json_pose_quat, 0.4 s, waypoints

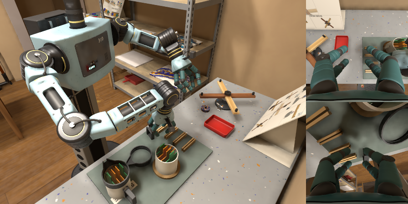R 455 -57 86, -15 14 -98, -68 -74 0, 27, tips 19 -22 131, 19 21 131, -19 21 131, -19 -21 131. L 529 86 239, 61 -22 -77, -33 -94 0, 42, tips 19 29 131, 19 -29 131, -19 -29 131, -19 29 131. Base. Camera 683 -577 663, -36 71 -60, 90 44 -2
{"right": {"position": [0.455, -0.057, 0.086], "rotation": [0.038, -0.926, 0.362, 0.096], "gripper": 0.027, "thumb": [0.019, -0.022, 0.131], "index": [0.019, 0.021, 0.131], "middle": [-0.019, 0.021, 0.131], "ring": [-0.019, -0.021, 0.131]}, "left": {"position": [0.529, 0.086, 0.239], "rotation": [0.059, 0.926, -0.158, 0.338], "gripper": 0.042, "thumb": [0.019, 0.029, 0.131], "index": [0.019, -0.029, 0.131], "middle": [-0.019, -0.029, 0.131], "ring": [-0.019, 0.029, 0.131]}, "base": [0.000, 0.000, 0.000]}

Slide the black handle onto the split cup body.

{"right": {"position": [0.404, -0.053, 0.088], "rotation": [0.032, -0.944, 0.311, 0.103], "gripper": 0.028, "index": [0.019, 0.022, 0.131], "middle": [-0.019, 0.022, 0.131], "ring": [-0.019, -0.022, 0.131]}, "left": {"position": [0.529, 0.087, 0.239]}}
